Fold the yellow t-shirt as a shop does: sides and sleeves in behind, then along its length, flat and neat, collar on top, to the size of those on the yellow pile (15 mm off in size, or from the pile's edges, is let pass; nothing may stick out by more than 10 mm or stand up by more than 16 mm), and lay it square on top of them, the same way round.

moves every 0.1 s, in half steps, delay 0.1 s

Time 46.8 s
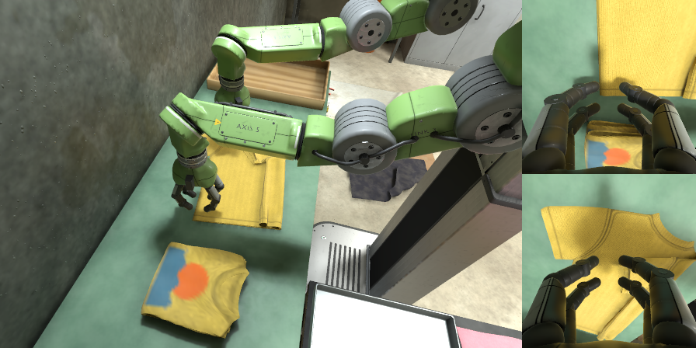C550 R489646415500600500590500543027t519479646i518522647m482521647r482479646e564568422 L472651353500600500600500491027t518522647i518479647m482479647r482521647e548580338

hold
Le496506500
hold
Re500506500 L502496502e498516500
Re500508500 Le498516500
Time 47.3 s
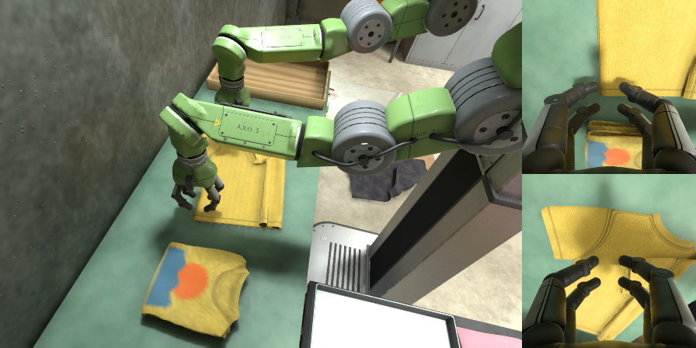C550 R489647415500600500590500543027t519479646i518522647m482521647r482479646e565569422 L472651353500600500600500491027t518522647i518479647m482479647r482521647e548581338

Re500516500 Le498520500
R502496500e500516500 Le496520502
Re498520500 Le494522502
Re498518500 Le494520502
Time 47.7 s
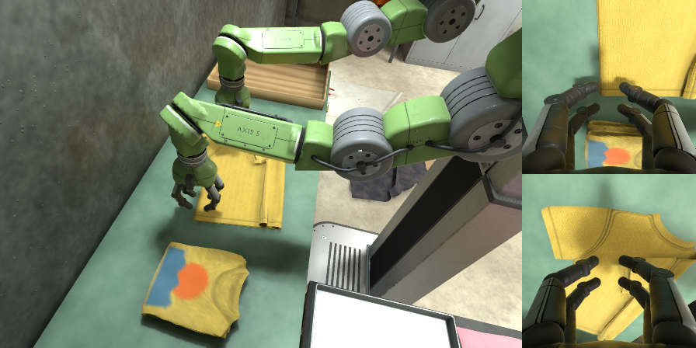C550 R489646415500600500590500543027t519479646i518522647m482521647r482479646e565572422 L472650353500600500600500491027t518522647i518479647m482479647r482521647e549585338

Re496516500 Le494516502
Re496512500 Le494512502
Re496508500 Le494508502
Re496504500 Le494506502
